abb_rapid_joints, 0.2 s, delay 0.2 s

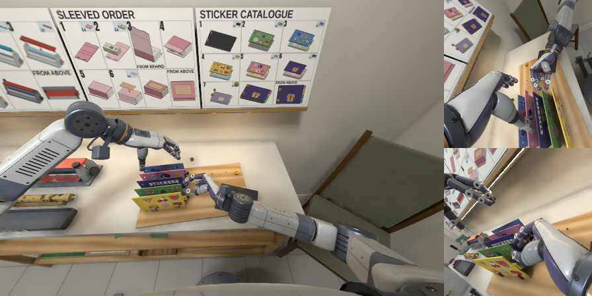R joints 27 29 -70 113 -17 -24 132, 430 120 112, 0 97 -26, 100 1 3, 12, tips 15 33 124, 24 60 125, 6 60 125, -10 41 66, -21 39 60. L joints 53 60 -42 120 90 -76 -13, 457 190 233, 0 0 -100, -41 91 0, 96, tips 15 12 123, 21 -106 124, 4 -106 125, -13 -107 122, -28 -104 102. Torso joints 729. Base. Head -3 45. Camera 131 -4 622, 70 -3 -71, -4 -100 0
T_ROB_R: MoveAbsJ [26.5,28.8,-69.8,112.8,-16.8,-24.1,132.2], vmax, fine, tool0;
T_ROB_R: g_MoveTo 12.0;
T_ROB_R: Set_thumb [14.5,33.3,124.0];
T_ROB_R: Set_index [23.9,60.2,125.1];
T_ROB_R: Set_middle [6.2,60.4,125.1];
T_ROB_R: Set_ring [-9.8,40.6,66.0];
T_ROB_R: Set_little [-21.0,39.3,59.9];
T_ROB_L: MoveAbsJ [53.2,59.6,-41.6,120.2,90.5,-75.9,-13.5], vmax, fine, tool0;
T_ROB_L: g_MoveTo 96.0;
T_ROB_L: Set_thumb [15.0,12.0,123.1];
T_ROB_L: Set_index [21.1,-105.7,124.2];
T_ROB_L: Set_middle [4.0,-106.2,125.3];
T_ROB_L: Set_ring [-12.6,-106.9,121.5];
T_ROB_L: Set_little [-28.2,-104.4,102.2];
Set_torso [728.7];
Set_base [0.0,0.0,0.0];
Set_head [-2.5,45.5];

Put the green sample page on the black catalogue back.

T_ROB_R: MoveAbsJ [27.2,25.1,-71.4,110.0,-19.2,-25.3,133.7], vmax, fine, tool0;
T_ROB_R: g_MoveTo 12.1;
T_ROB_R: Set_thumb [14.5,33.2,124.0];
T_ROB_R: Set_index [24.0,60.4,125.2];
T_ROB_R: Set_middle [6.2,60.6,125.2];
T_ROB_R: Set_ring [-9.9,40.1,66.2];
T_ROB_R: Set_little [-21.5,39.1,59.8];
Set_base [0.1,0.1,0.0];
